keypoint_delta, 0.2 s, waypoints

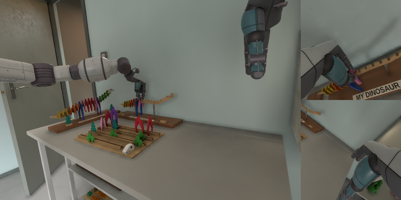R 233 11 357, 0 100 0, 51 0 86, 119, tips 21 -14 152, 30 130 154, 6 130 155. L -78 178 1079, 1 100 2, -52 3 -85, 3, tips 21 -42 153, 24 -75 155, 9 -56 78. Base. Camera 338, -1 18 98, 100 6 0

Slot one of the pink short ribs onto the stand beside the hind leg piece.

R501500501 L501501500497500495502500503t501501500i500498500m500500500 B500500500
